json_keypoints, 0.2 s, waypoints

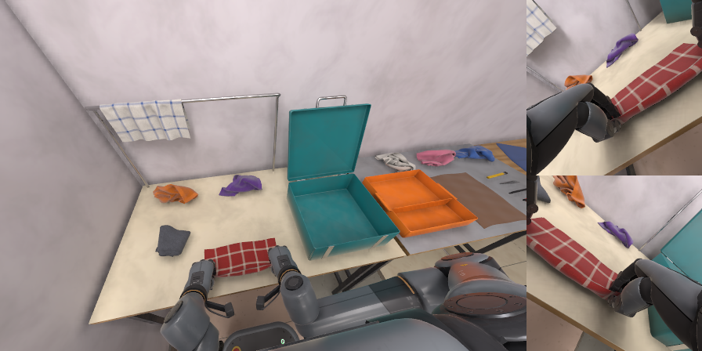R 334 -90 30, 15 0 -99, 99 1 15, 0, tips 18 44 121, 24 58 124, 6 56 123, -13 52 121. L 331 126 29, 15 1 -99, -99 -1 -15, 0, tips 17 -43 121, 24 -57 124, 6 -57 124, -14 -62 120. Base. Head -10 45. Camera 130 -14 682, 70 -12 -71, -17 -98 0
{"right": {"points": [316.0, -90.4, 148.3, 323.6, -90.1, 28.1, 343.4, -89.9, 31.0], "thumb": [17.7, 44.0, 121.3], "index": [24.5, 57.5, 124.0], "middle": [5.6, 56.3, 123.2], "ring": [-13.0, 51.7, 120.5]}, "left": {"points": [313.6, 125.2, 147.9, 321.5, 126.3, 27.7, 341.3, 126.6, 30.7], "thumb": [16.9, -43.1, 121.3], "index": [24.4, -57.3, 123.9], "middle": [5.6, -57.2, 124.2], "ring": [-13.9, -62.0, 120.4]}, "base": [0.0, 0.0, 0.000], "head": [-0.174, 0.786]}

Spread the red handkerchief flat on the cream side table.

{"right": {"points": [310.6, -90.3, 147.2, 317.5, -90.1, 26.9, 337.3, -89.9, 29.7], "thumb": [18.6, 48.8, 119.5], "index": [24.5, 51.6, 121.9], "middle": [5.6, 55.6, 123.1], "ring": [-13.1, 51.6, 120.6]}, "left": {"points": [307.7, 125.4, 146.4, 315.5, 126.5, 26.2, 335.3, 126.8, 29.2], "thumb": [18.0, -48.4, 119.2], "index": [24.5, -52.0, 121.8], "middle": [5.6, -54.7, 123.2], "ring": [-14.0, -61.8, 120.3]}}
